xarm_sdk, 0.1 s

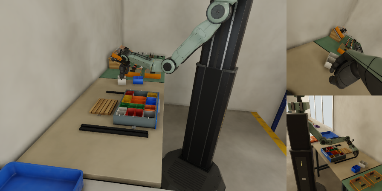R 85 -696 114, 5 -14 -99, -81 -59 5, 9, tips 20 42 149, 31 70 150, 8 71 150, -13 49 80. Base. Camera 1176 304 653, -74 -52 -43, -59 81 4
arm.set_servo_cartesian([84.9, -695.5, 113.8, 177.3, -8.1, -53.8])
arm.set_gripper_position(70)
arm.move_thumb(19.6, 41.7, 148.7)
arm.move_index(31.0, 69.9, 149.6)
arm.move_middle(8.2, 70.5, 149.9)
arm.move_ring(-13.4, 48.5, 79.6)
base.move(0.0, 0.0, 0.0)

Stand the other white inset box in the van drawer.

arm.set_servo_cartesian([43.8, -736.9, 112.9, 177.5, -14.6, -50.8])
arm.move_thumb(19.7, 41.6, 148.7)
arm.move_index(31.0, 70.0, 149.6)
arm.move_middle(7.7, 70.5, 149.9)
arm.move_ring(-13.4, 48.5, 79.8)
